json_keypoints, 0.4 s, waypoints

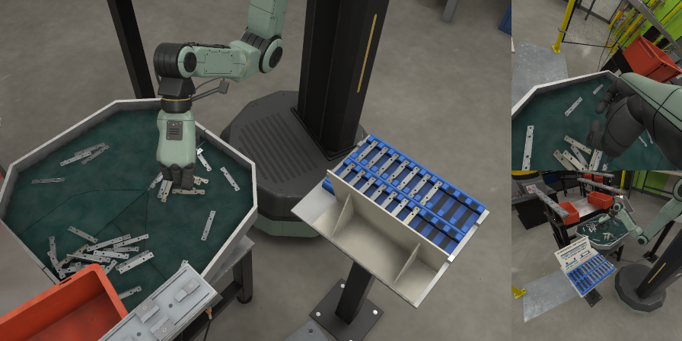R 475 294 110, -1 0 -100, 51 86 0, 6, tips 22 38 128, 24 74 131, 8 52 89, -14 49 80. Base. Camera 620 923 1010, -26 -52 -81, -89 45 -1
{"arm": {"points": [476.2, 293.9, 230.3, 468.1, 282.9, 110.4, 481.4, 305.2, 110.2], "thumb": [22.4, 38.2, 128.4], "index": [24.2, 74.0, 130.7], "middle": [8.0, 52.4, 89.2], "ring": [-13.6, 48.6, 79.9]}, "base": [0.0, 0.0, 0.000]}

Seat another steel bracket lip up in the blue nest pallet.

{"arm": {"points": [615.6, 258.9, 205.4, 607.0, 250.3, 85.3, 624.9, 268.9, 85.5], "thumb": [22.3, 38.2, 129.2], "index": [24.2, 73.4, 130.7], "middle": [8.0, 52.0, 89.6], "ring": [-13.6, 48.6, 80.0]}, "base": [0.0, -0.1, 0.000]}
